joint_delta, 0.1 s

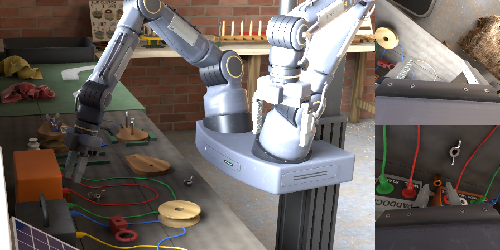R joints -14 56 -2 86 -39 27 29, 592 -59 69, 33 9 -94, -26 97 0, 36. L joints 7 -14 -18 114 -24 72 4, 259 401 286, 0 0 -100, -39 92 0, 110. Torso joints 524. Base. Camera 1042 1470 695, -44 -85 -29, -89 45 3

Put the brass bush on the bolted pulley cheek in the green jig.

R504524497482498491499500
